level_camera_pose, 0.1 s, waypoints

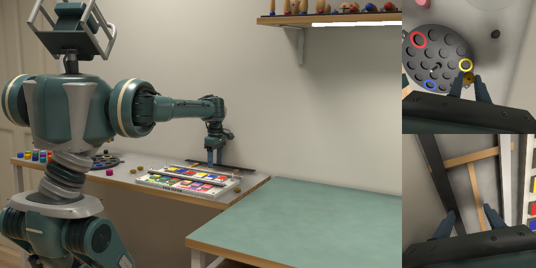R 63 484 1794, -1 100 0, -51 0 -86, 66. L -429 415 1966, 0 100 0, 70 0 72, 25. Base. Camera 514, 0 19 98, 100 -1 0
R516621698499600500449500414066 L393604742500600500570500572025 B500500500

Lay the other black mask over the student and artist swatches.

R516623698500600500450500414066 L393604742500600500570500571000
